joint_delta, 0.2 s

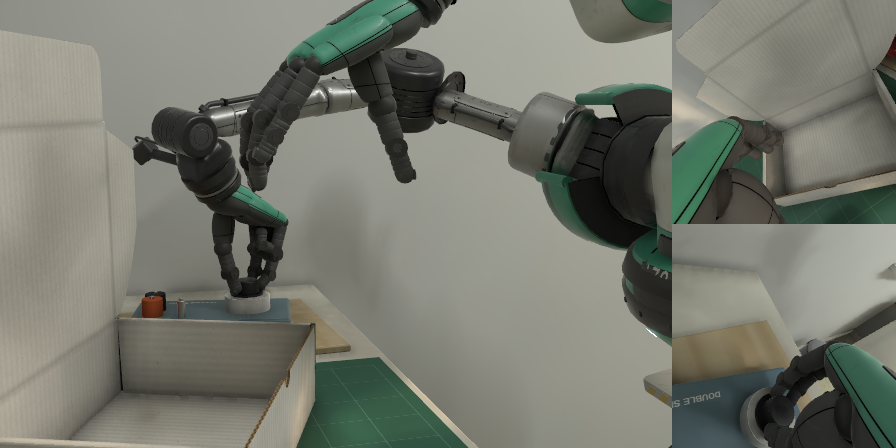R joints 130 41 -124 80 105 -116 168, 516 -333 72, 0 -1 -100, -75 -66 1, 21, tips 14 29 124, 24 65 125, 5 65 125, -10 43 56, -22 42 51. L joints 126 36 -75 113 83 -100 75, 464 49 244, -1 0 -100, -100 0 1, 96, tips 15 12 123, 21 -106 124, 4 -106 125, -13 -107 122, -28 -104 102. Torso joints 171. Base. Camera 560 661 296, -16 -98 -15, -99 16 -1

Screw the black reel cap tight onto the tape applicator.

R517523503552457517436501t500499500i501499500m501501500r500500500l501499500 L500500500501500500501500 B500500500
